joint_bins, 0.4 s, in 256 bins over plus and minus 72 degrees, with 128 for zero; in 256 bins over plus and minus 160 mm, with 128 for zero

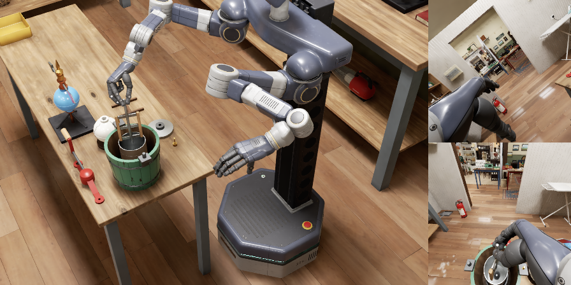R joints 44 96 -75 89 77 -61 75, 606 -100 364, 12 56 -82, 97 -22 -1, 2, tips 15 35 124, 24 52 126, 6 54 125, -10 43 56, -22 42 51. L joints -7 111 80 107 -48 -112 -97, 470 398 401, 46 -8 -88, -87 15 -47, 96, tips 15 12 123, 21 -106 124, 4 -106 125, -13 -107 122, -28 -104 102. Torso joints 563. Base. Camera 1058 1324 1606, -35 -62 -71, -86 51 -2

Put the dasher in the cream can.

128 123 124 130 122 132 130 0 128 128 128 128 128 128 128 128 128 128 128 128 128 128 128 128 128 128 128 128 128 128 255 128 128 128 128 128 128 128 128 128 128 128 128 128 128 128 129 128 128 128
